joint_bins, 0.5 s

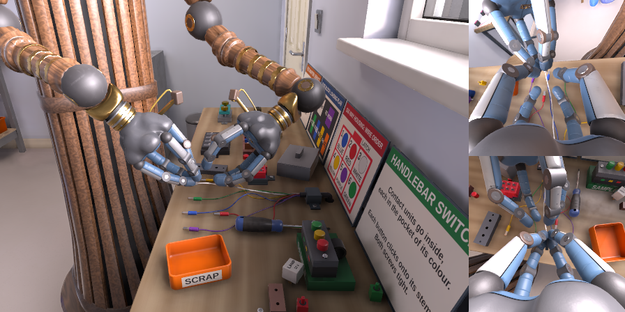R joints -6 -16 -9 99 34 -58 74, 467 36 919, 30 60 -74, 40 -78 -47, 1, tips 0 -8 180, 11 3 182, -1 12 183, -13 1 182. L joints 41 4 -33 71 56 -98 -4, 480 91 917, -18 -83 -53, -96 2 29, 43, tips 0 31 179, 32 0 179, 0 -32 179, -32 0 179. Torso joints 686. Base. Camera 1070 -254 1275, -75 51 -43, 57 82 -1

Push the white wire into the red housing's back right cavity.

128 128 128 128 128 128 128 0 128 128 128 128 128 128 128 128 128 128 128 128 122 133 126 112 133 140 122 33 128 121 128 122 128 128 128 134 128 135 128 128 128 128 128 128
